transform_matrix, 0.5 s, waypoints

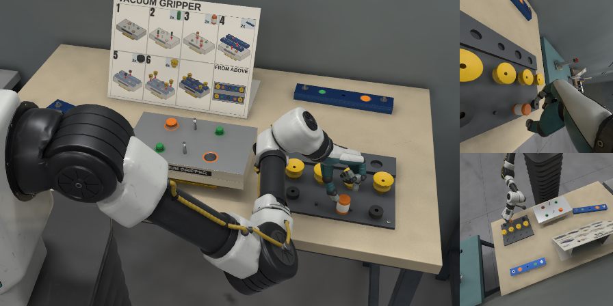R 355 -598 74, -33 -25 -91, 62 -79 0, 27, tips 15 18 124, 15 76 126, 6 44 74, -10 40 66, -21 39 59. Base. Camera -467 -394 938, 73 5 -68, 6 -100 -1
matrix: 0.715 0.616 -0.330 0.355 0.561 -0.788 -0.254 -0.598 -0.417 -0.003 -0.909 0.074; gripper: 0.027; thumb: 0.015 0.018 0.124; index: 0.015 0.076 0.126; middle: 0.006 0.044 0.074; ring: -0.010 0.040 0.066; little: -0.021 0.039 0.059
base: 0.000 0.000 0.000

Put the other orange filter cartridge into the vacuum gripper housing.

matrix: 0.720 0.616 -0.319 0.355 0.563 -0.787 -0.251 -0.598 -0.406 0.002 -0.914 0.065; gripper: 0.025; thumb: 0.015 0.020 0.124; index: 0.015 0.073 0.126; middle: 0.006 0.044 0.073
